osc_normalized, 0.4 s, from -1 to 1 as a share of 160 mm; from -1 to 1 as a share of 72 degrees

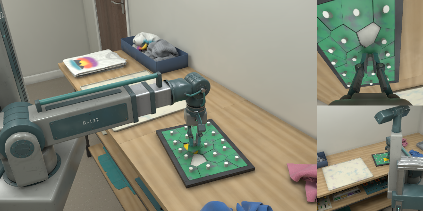R 544 220 67, 0 0 -100, -99 -16 0, 12. Base. Camera 452 -683 743, -3 87 -50, 100 2 -3

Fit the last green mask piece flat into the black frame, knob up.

[0.033, -0.130, -0.037, 0.005, 0.001, -0.034, 1.00, 0.000, 0.000, 0.000]
